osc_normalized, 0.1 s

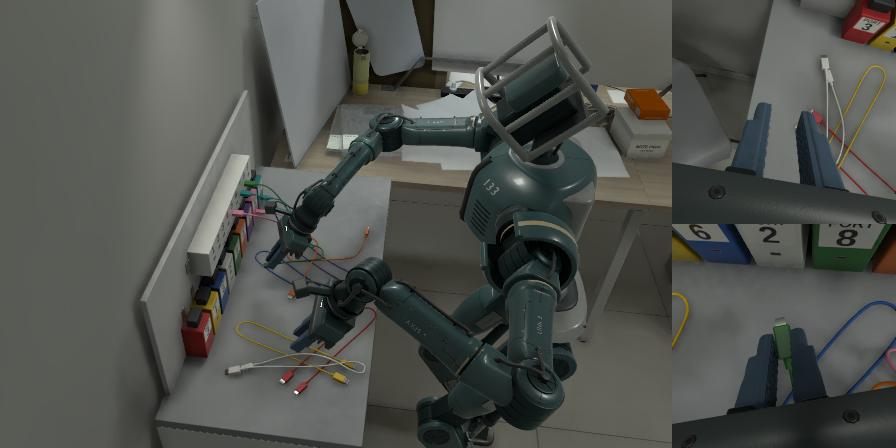R 604 36 78, 53 18 -83, 32 -95 0, 12. L 462 410 261, 57 0 -82, 1 -100 0, 22. Base. Camera 313 1136 1175, 9 -75 -65, -99 -13 2

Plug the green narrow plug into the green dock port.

[0.049, -0.056, -0.026, 0.000, 0.002, -0.112, 1.00, 0.000, 0.000, 0.000, 0.000, 0.000, 0.000, 0.60, 0.000, 0.000, 0.000]
